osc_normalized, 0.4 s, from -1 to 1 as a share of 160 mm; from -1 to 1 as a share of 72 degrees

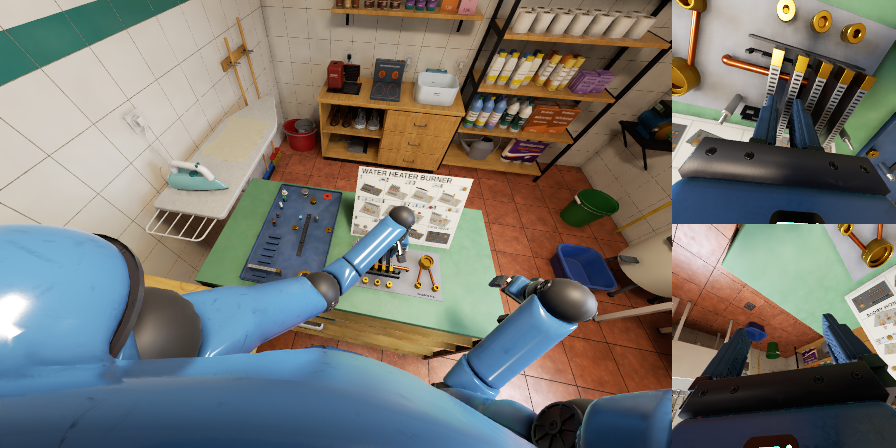R 390 -411 1106, 37 -22 -90, 53 85 1, 94. L 526 -85 957, 0 0 -100, -12 99 0, 20. Base. Camera 100 15 1718, 55 13 -82, 23 -97 0

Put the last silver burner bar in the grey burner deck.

[0.000, 0.000, 0.000, 0.000, 0.000, 0.000, -1.00, -0.202, 0.612, -0.015, 0.004, 0.007, 0.255, 0.58, 0.000, 0.000, 0.000]
